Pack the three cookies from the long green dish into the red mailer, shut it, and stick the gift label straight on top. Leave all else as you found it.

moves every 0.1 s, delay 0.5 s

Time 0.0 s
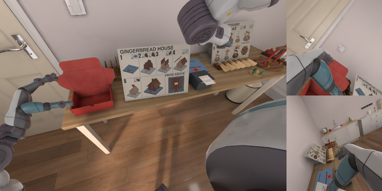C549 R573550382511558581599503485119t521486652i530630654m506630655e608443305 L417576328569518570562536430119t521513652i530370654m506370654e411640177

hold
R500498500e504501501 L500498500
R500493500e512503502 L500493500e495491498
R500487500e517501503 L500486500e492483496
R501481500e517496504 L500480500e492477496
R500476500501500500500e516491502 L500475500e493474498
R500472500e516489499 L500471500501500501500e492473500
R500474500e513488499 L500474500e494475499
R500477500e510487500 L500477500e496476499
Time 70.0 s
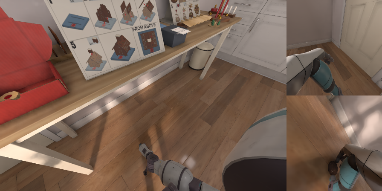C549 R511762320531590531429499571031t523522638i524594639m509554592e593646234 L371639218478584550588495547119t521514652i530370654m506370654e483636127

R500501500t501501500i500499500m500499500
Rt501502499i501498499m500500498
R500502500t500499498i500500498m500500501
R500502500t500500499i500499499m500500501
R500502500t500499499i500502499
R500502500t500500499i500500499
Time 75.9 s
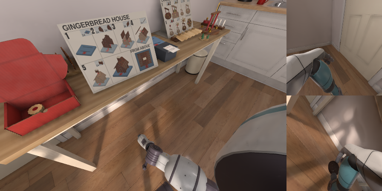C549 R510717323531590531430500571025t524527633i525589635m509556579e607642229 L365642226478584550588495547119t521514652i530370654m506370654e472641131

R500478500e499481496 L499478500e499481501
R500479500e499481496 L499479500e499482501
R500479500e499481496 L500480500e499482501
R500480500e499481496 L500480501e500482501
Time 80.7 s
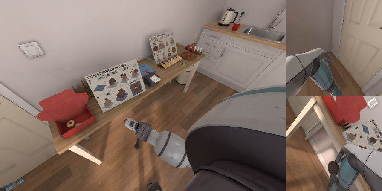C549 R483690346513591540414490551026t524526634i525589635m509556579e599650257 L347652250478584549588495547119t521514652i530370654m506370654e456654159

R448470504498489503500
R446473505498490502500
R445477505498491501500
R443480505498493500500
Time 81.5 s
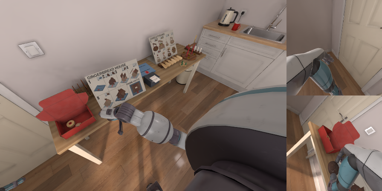C549 R444660348491592539403483519026t524526634i525589635m509556579e579652291 L347652250478584549588495547119t521514652i530370654m506370654e456654159

R441500506498498496500e442484521
R444506506499499495500e452474534
R453511507499499494500e464468542
R468514508499500495500e477472535
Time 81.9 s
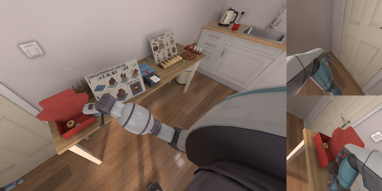C549 R419654350492594534401487512026t524526634i525589635m509556579e553651304 L347652250478584549588495547119t521514652i530370654m506370654e456654160

R482513506499500497500e488482522
R493507502e497492511
R499501500500500501500
hold
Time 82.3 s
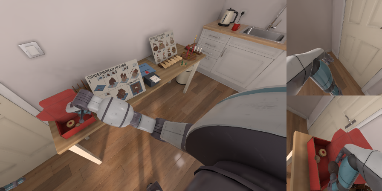C549 R398655352498595532401494509026t524526634i525589635m509556579e529644315 L347652250478584549588495547119t521514652i530370654m506370654e456654160

hold
R500513501500501501500
R500525502500502500500
R500533501500502500500
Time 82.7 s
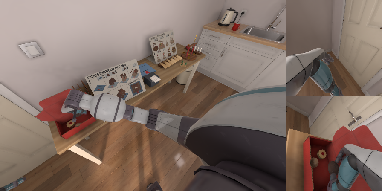C549 R388660355503595531400501509026t524526634i525589635m509556579e521635325 L347652250478584549588495547119t521514652i530370654m506370654e456654159

R500530502500502500500
R501525500
R500517500
R500512500501500501500t500505498
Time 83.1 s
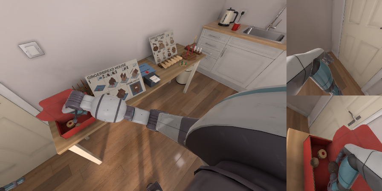C549 R388663355503595531401500510026t524526634i525589635m509556579e522635325 L347652250478584549588495547119t521514652i530370654m506370654e456654160

R500511500t500504499i500496499
R500507500t500501500i500499500
Rt500499500i500501500
hold
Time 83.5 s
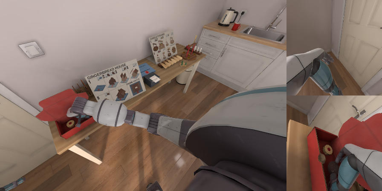C549 R389674355504595531401500512026t524526634i525589635m509556579e523638321 L347652250478584549588495547119t521514652i530370654m506370654e456654159

Rt500498500i500501500
Rt500497500i500503500m500499503
Rt500497502i499504502m500500507
Rm500500507
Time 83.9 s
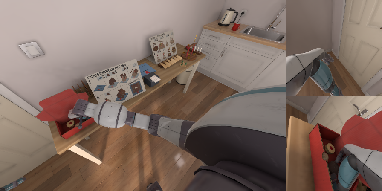C549 R388678355503595532401499512026t524526634i525589635m509556579e524639320 L347652250478584549588495547119t521514652i530370654m506370654e456654159

Rm500500508
Rm500500507
R500498500m500499506
R500491500
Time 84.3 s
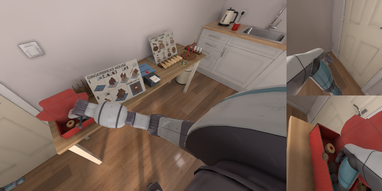C549 R388678355503595532401499512029t524523634i525592635m509555580e524639320 L347652250478584549588495547119t521514652i530370654m506370654e456654159

R500481500t499500500
R500469500
R501461500500501499500
R503453498498504499500
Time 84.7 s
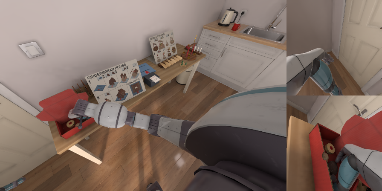C549 R388678355503595532401499512032t524522636i524594637m509555590e524639320 L347652250478584549588495547119t521514652i530370654m506370654e456654159

R506449494496508499500e492486517
R509444491494515499500e489481522
R513441491491521499500e487476525
R514441491487525500500e487474525
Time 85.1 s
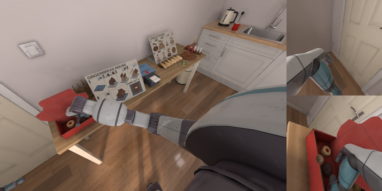C549 R389668355503595532401499512031t524522636i524594637m509554593e523638321 L347652250478584550588495547119t521514652i530370654m506370654e456654159

R515444494485526502500e491470530
R515449496484526505500e495477523
R515454498483526508500e497490510
R516460498484525511500e505495507
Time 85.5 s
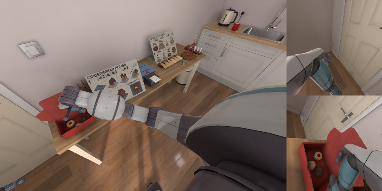C549 R392646352508597525404501528031t523522636i524594637m509554593e520633328 L347652250478584550588495547119t521514652i530370654m506370654e456654159

R516466498485524513500e510503501
R517471499487524516500e512513491
R517477498489524517500
R518483498492524518500
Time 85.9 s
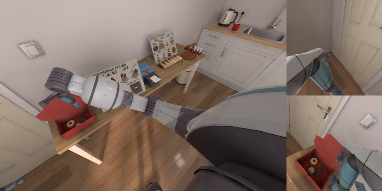C549 R398624349506600501420504560031t523522636i524594637m509554593e517623338 L347652250478584550588495547119t521514652i530370654m506370654e456654159

R518487498494524519500
R519494497496524519500
R519498497497525518500
R519504496499526517500e520528463
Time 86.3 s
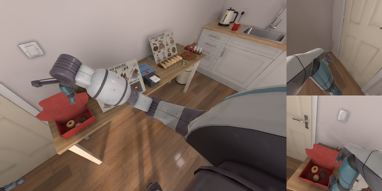C549 R404610347481596482445505584031t523522636i524594637m509554593e521624338 L347652250479584550588495547119t521514652i530370654m506370654e456654159

R519510495501526517500e526522470
R520518495502526515500e530519473
R520524495502526514500e526521466
R519527495502523511500e522520461
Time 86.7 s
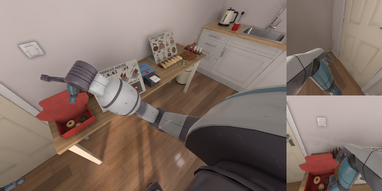C549 R410604346453587485472501596031t523522636i524594637m509554593e528636326 L347652250478584550588495547119t521514652i530370654m506370654e456654159

R517530495502519508500e519518462
R513526497502514506500e516512470
R510522498501510503500e512508478
R505512499e506504488
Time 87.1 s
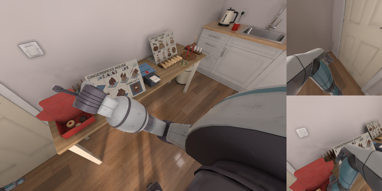C549 R418608346430571510514499599031t523522636i524594637m509554593e538646313 L347652250478584550588495547119t521514652i530370654m506370654e456654159

R502505500500502500500e502501496
R500502500
hold
hold
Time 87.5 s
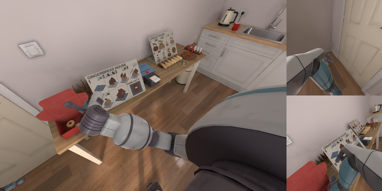C549 R425619345427562530538500593031t523522636i524594637m509554593e547653298 L347652250478584550588495547119t521514652i530370654m506370654e456654160

Rt501498504i499504506
Rt501488513i498515514
Rt500476516i498527515
Rt498469511i499525509
Rt500478504
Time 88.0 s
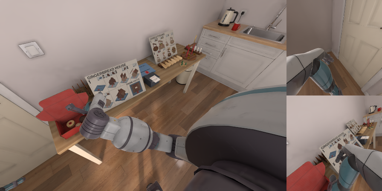C549 R426621345428561532541500591031t523522636i524594637m509554593e548654295 L347652250478584549588495547119t521514652i530370654m506370654e456654160

Rt499489500i500508499
Rt498496499
hold
hold
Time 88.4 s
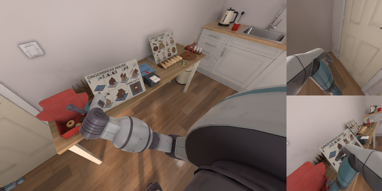C549 R426621345428562532541500591060t524504651i521617653m509554593e548654295 L347652250478584549588495547119t521514652i530370654m506370654e456654160

Rt500499500
R498502499500499500500t500507501i500492502
R493507497500496498500t500511502i500488502
R487512495501493496500t500513501i500486501
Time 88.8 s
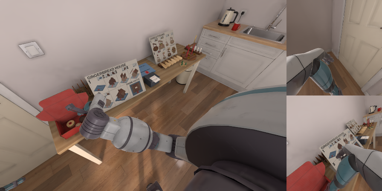C549 R426621345428562532541500591083t523488652i521628653m509554593e548654295 L347652250478584549588495547119t521514652i530370654m506370654e456654160

R483514494501490495500t500511500i500488500
R481516493501487493500t500510500i500490500e503495515
R481516493501485492500t500510500i500490500e504493521
R481516494501483492500t500511500i500489500
R481515493501482491500t500511500i500489500
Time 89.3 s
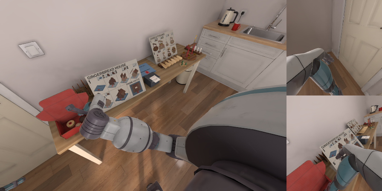C549 R425622345428562531540500592078t522490653i521625654m509554593e548654296 L347652250478584549588495547119t521514652i530370654m506370654e456654160

R481515494501481491500t500510500i500489500
R481515494501481491500t500510500i501489500e500487527
R482515494501481490500t500509500i501489500e498486528
R482514494501481490500t500509500i500495500e495485527
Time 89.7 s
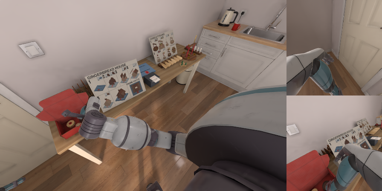C549 R417629341430569519522495597054t522506653i522607655m509554593e549652301 L347652250478584549588495547119t521514652i530370654m506370654e456654160

R481515494501481491500t500510500i500495500e492486525
R480515494501481491500t500500499e490485524
R480516493501481491500t500503499i501492499m500500497e487485523
R480514493501482491500t500501500i500498500m500501500e485485521
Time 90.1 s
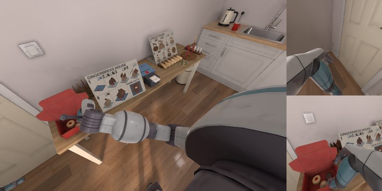C549 R409636337437578503495492600034t522519653i522593655m509554593e548648311 L347652250478584549588495547119t521514652i530370654m506370654e456654160

R480516493501483491500t500503500m500500501e483486518
R479515493501485492500t500499500m500500502e481487514
R480516492501487494500t500503500i500497500m500500499e481489511
R482515493500489495500t500501500i500501500m500500501e483492507
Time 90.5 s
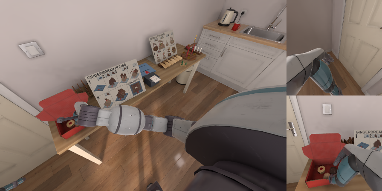C549 R401643334450586490468493594020t521529653i522586655m509554593e545642321 L347652250478584549588495547119t521514652i530370654m506370654e456654159

R486512494500492496500i500499500m500500501e486495504
R492505497t500501500i500502500
hold
R500499500
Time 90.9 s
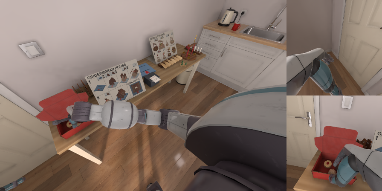C549 R394649331464592482447496585018t522530653i523584655m509554592e537636328 L347652250478584549588495547119t521514652i530370654m506370654e456654160

R500499500500499500500
hold
R500500500500500500500
R500501500t500501500i500498500
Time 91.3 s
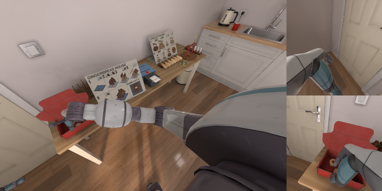C549 R388656328474594478436500577017t522531653i523583655m509554593e531634330 L347652250478584549588495547119t521514652i530370654m506370654e456654159

R500507500t499504500i500495500
R500513500
R500516500500499500500t499504500
R500515501t500503499i500497499m500500499
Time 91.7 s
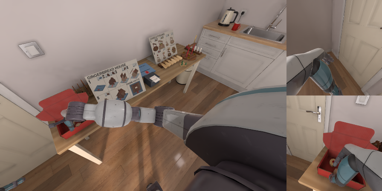C549 R387655328474594478435500576017t522532653i523584655m509554593e531633331 L347652250478584549588495547119t521514652i530370654m506370654e456654159

R500515501t501500500i500499500
R500512500t501500500i500499500
R500507500t501504499i501495499m500500498
Rt501509498i502490497m500499496
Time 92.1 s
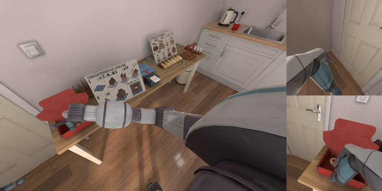C549 R387659328474594478435500576011t521535653i523580655m509554593e532634330 L347652250478584549588495547119t521514652i530370654m506370654e456654159

Rt500499500i500501500m500500501
Rt499497502i499504502
Rt499499502i499503502
Ri500498501
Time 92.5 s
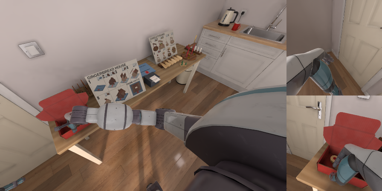C549 R388664328474594478435500576009t522536653i523578655m509554592e533636328 L347652250478584549588495547119t521514652i530370654m506370654e456654159

Rt500506500i501495500
Rt500506500i501495500
Rt500506500i501494500
Rt500505500i501495500
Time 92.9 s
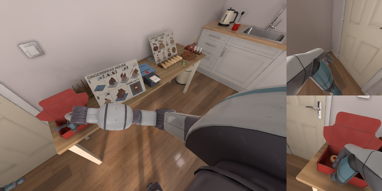C549 R387665328474594478435500576007t522538653i524577655m509554592e533636328 L347652250478584549588495547119t521514652i530370654m506370654e456654159

Rt499505500i500494500
Rt500505500
R500500500500499500500t500503499i500496499
R499500499500500500500t501507497i502492497m500500497
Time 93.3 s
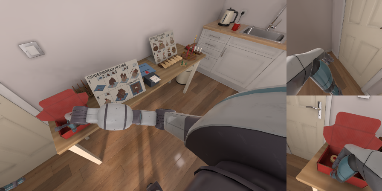C549 R387665328474594478435500576000t522544654i524572655m509554593e533636328 L347652250478584549588495547119t521514652i530370654m506370654e456654159

R496500498500504500500t501511495i502488495m500499496
R493500496500507500500
R491499494500509500500t501513496i502488496m500500496
R490500494500510500500m500500496e486505488
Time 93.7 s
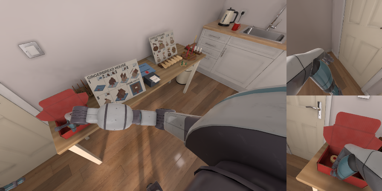C549 R387665328474594478435500576000t521548654i524568656m509554593e533636328 L347652250478584549588495547119t521514652i530370654m506370654e456654159

R490500494501510500500t501512497m500500496
R490499495501510500500m500500496
R490500494500510500500
R490500494500510500500t502511496m500500496
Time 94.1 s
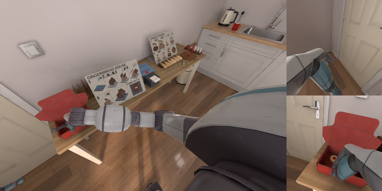C549 R385665327472594479440500580000t521548653i525566655m509553589e531637326 L347652250478584549588495547119t521514652i530370654m506370654e456654159

R489500493501510500500
R489499494501511500500m500501497
R490500494500511499500
R490500494500510499500e482500488
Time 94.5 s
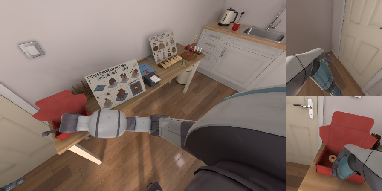C549 R381664325469594483452500588000t521549653i525567655m509554584e525639320 L347652250478584549588495547119t521514652i530370654m506370654e456654159

R491500494501508500500m500501499
R493499496501507500500
R496500497
hold
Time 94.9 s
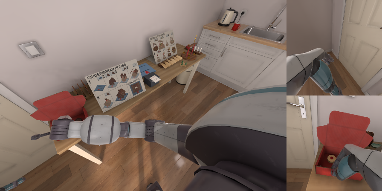C549 R377664323467594488466500594000t521549653i525567655m509554580e517641313 L347652250478584549588495547119t521514652i530370654m506370654e456654159

hold
hold
R500499500500503500500
R500500500500506500500
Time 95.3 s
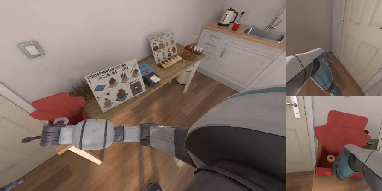C549 R373664321466594492477500597000t521549653i525567655m509555579e511642308 L347652250478584549588495547119t521514652i530370654m506370654e456654159

R500500499500508500500
R500500499500509500500
R500499499500509500500
R500500499500508500500t504511497
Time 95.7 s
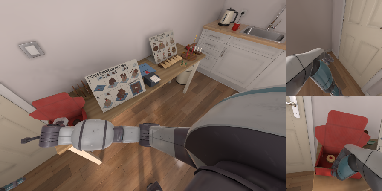C549 R373665321466594493478500597000t521549653i525567655m509556579e510642308 L347652250478584549588495547119t521514652i530370654m506370654e456654159

R500500499500508500500e492497499
R500501500500507500500
Re495496504
R500500500
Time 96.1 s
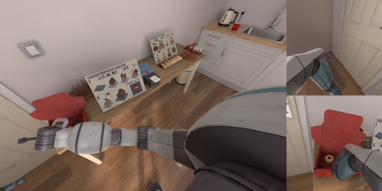C549 R373664321465594496489500599000t520549653i525567655m509556579e508642304 L347652250478584549588495547119t521514652i530370654m506370654e456654160

hold
R500500499500500499500
hold
hold
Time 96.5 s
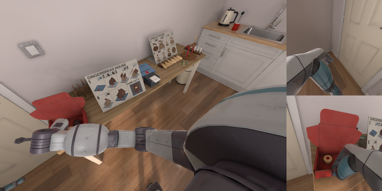C549 R373665321465594500500500600000t520549653i525566655m509556579e505642302 L347652250478584549588495547119t521514652i530370654m506370654e456654159

Rt504508498i501491497
Rt501503499i500497499
Rt500499500i500501500
hold
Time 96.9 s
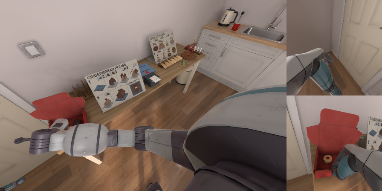C549 R373665321465594500500500600000t520549653i525567655m509556579e504641303 L347652250478584549588495547119t521514652i530370654m506370654e456654159

Rt500499500i500501500
hold
Rt501497500i500503500
Rt501493499i499507499m500499504
Rt501490500i498510500m500499508
Rt501491500i498510500m500498509
Ri499506500m500500506
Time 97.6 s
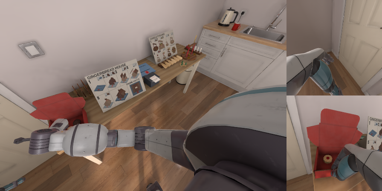C549 R373665321466594500500500600000t520547653i525568656m509556579e504641303 L347652250478584549588495547119t521514652i530370654m506370654e456654159

Rm500500506
Rm500500503
Rm500500503
hold
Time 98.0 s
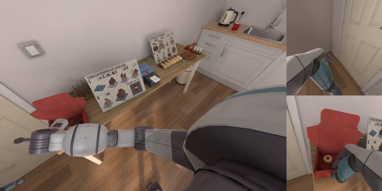C549 R373665321466594500500500600003t520541653i524574655m509554583e504641303 L347652250478584549588495547119t521514652i530370654m506370654e456654159

R501500501501496499500m500501502
R502500502501491498500
R503500503500486497500
R504500504500483497500
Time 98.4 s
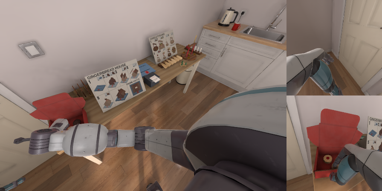C549 R373665321466594500500500600011t521536653i523580655m509554590e504641303 L347652250478584549588495547119t521514652i530370654m506370654e456654159

R504499504501480496500e515493525
R504499505501480496500e514491527
R505499505501483496500e512491523
R508501505500488496500
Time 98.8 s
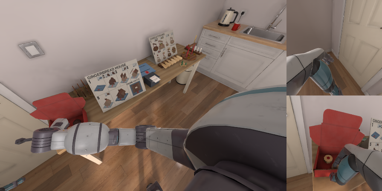C549 R374665321467594499494499600011t521536653i523580655m509554593e505641305 L347652250478584550588495547119t521514652i530370654m506370654e456654160

R514499508501492495500
R522499511502496494500
R527500514503498494500
R529500515503499494500e519497514
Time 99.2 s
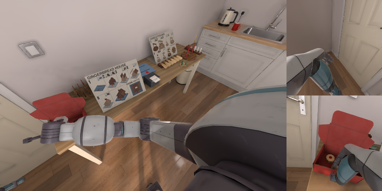C549 R375664322475597492464499593011t521536653i523580655m509555593e510638314 L347652250478584550588495547119t521514652i530370654m506370654e456654159

R528500514502500495500e520497514
R526500511501500496500e519498511
R520501504
R513499496500501499500
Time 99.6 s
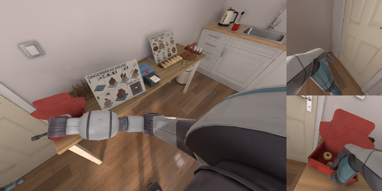C549 R383664326484598492455500589011t521536653i523580655m509555593e516636321 L347652250478584550588495547119t521514652i530370654m506370654e456654160

R508500490500503499500
R505500488500504499500
R505500488500504499500
R505500489500504500500
